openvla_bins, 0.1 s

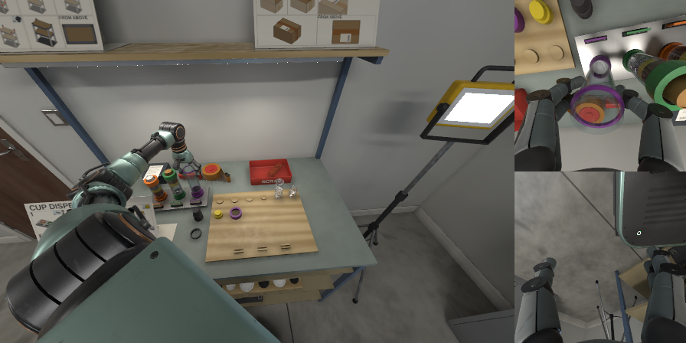R 241 923 563, 11 66 74, -79 -39 47, 126, tips 0 -75 146, 12 74 147, -12 74 147. L -324 13 829, 2 72 69, -100 -5 8, 42, tips 0 29 145, 12 -30 146, -12 -31 146. Base. Head 35 43. Camera 1599, 0 -73 -69

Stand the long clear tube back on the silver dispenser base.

128 128 128 128 128 128 255 128 128 128 128 128 128 128 128 128 128 128 129 128 160 158 55 128 128 128 128 128 128 128 128 128 128 128 128 128 128
